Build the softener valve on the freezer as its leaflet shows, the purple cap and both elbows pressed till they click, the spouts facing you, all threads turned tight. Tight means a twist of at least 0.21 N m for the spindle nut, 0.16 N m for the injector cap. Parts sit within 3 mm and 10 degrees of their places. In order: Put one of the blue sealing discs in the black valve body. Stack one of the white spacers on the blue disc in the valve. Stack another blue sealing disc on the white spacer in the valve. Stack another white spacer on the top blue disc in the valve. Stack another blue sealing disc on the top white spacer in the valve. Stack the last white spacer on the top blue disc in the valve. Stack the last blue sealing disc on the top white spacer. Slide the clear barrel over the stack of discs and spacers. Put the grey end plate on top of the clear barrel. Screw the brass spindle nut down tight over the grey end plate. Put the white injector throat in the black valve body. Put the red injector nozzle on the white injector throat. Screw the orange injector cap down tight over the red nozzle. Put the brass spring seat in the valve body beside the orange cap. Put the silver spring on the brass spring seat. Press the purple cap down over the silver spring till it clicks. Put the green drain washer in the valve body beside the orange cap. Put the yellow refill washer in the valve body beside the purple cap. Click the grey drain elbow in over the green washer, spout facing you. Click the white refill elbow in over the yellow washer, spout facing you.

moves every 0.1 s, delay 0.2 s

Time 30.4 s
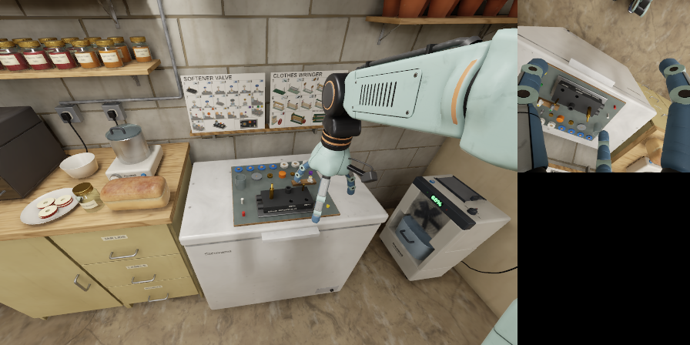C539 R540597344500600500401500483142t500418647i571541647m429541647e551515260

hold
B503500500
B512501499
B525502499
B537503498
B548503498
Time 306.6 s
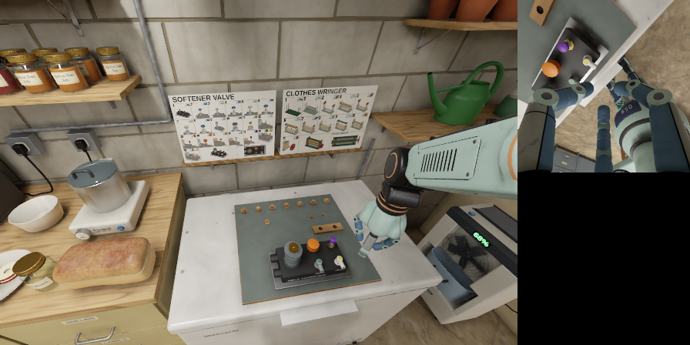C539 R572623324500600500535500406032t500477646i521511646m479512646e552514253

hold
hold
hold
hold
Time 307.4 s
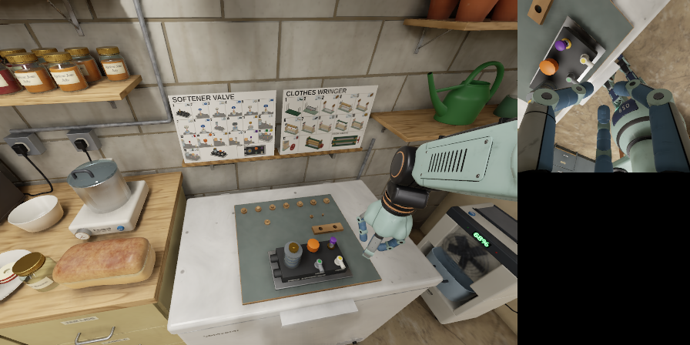C539 R572622323500600500536500407032t500477646i521511646m479512646e552513252

hold
hold
hold
hold
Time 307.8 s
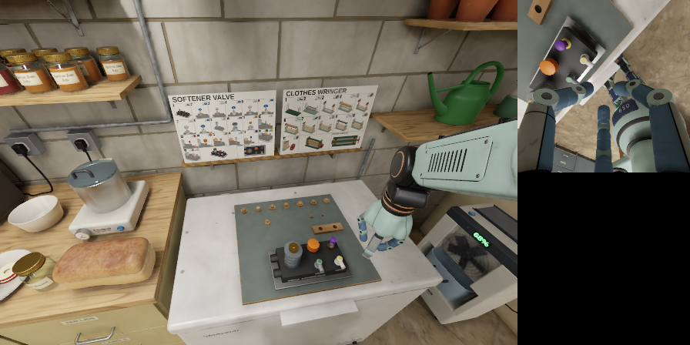C539 R572622323500600500536500407032t500477646i521511646m479512646e552513252

done
